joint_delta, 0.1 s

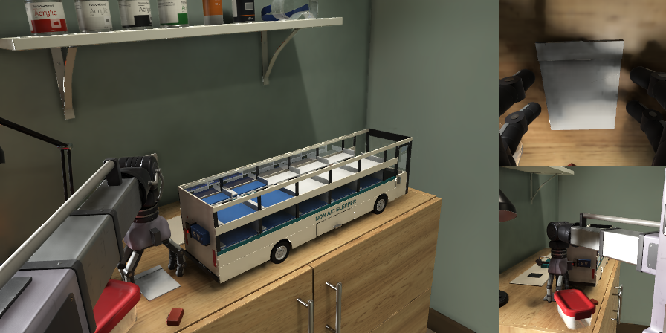R joints -91 120 125 0 -90 51, 37 725 15, 0 0 -100, 77 64 0, 87, tips 18 -52 147, 18 52 146, -18 52 147, -18 -52 147. Torso joints 730. Camera 292 -30 539, -4 94 -34, 100 2 -5

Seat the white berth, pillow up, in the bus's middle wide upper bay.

R501500500502500500489t500504500i500494500m500496500r500504500
